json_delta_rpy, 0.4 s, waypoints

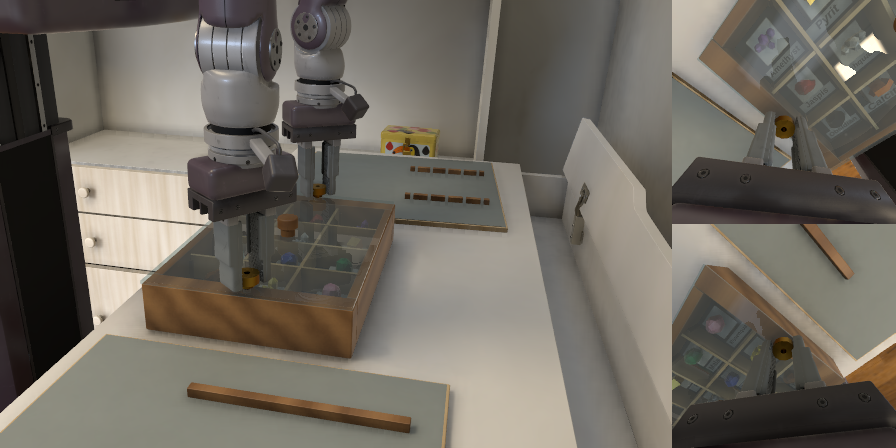R 310 -204 80, -1 1 -100, -61 -79 0, 24. L 313 92 80, -1 1 -100, -82 -58 0, 24. Base. Camera 519 -747 361, -19 91 -37, 98 22 2

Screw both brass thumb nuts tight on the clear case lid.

{"right": {"position": {"x": 1.6, "y": 0.2, "z": 0.3}, "rotation": {"roll": 0.0, "pitch": 0.1, "yaw": -52.0}, "grip": 0.12}, "left": {"position": {"x": 0.2, "y": 0.3, "z": -0.8}, "rotation": {"roll": -0.5, "pitch": -0.2, "yaw": -51.9}, "grip": 0.13}, "base": {"forward": 0.1, "left": 0.0, "turn_left": 0.0}}
